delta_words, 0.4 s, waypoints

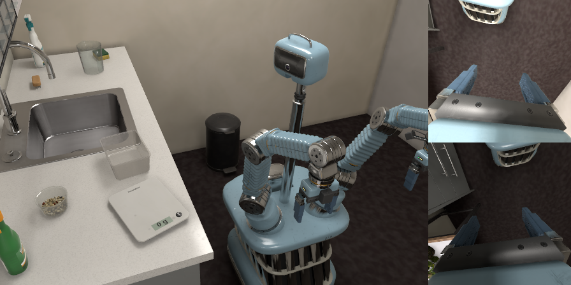R 291 789 758, 0 100 0, 94 0 34, 94. L 673 791 894, 0 100 0, 94 0 34, 94. Camera 1711, 0 58 82, 100 0 0

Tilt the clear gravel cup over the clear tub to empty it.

R left 1 up 11 tipaway 0 L up 11 tipaway 0
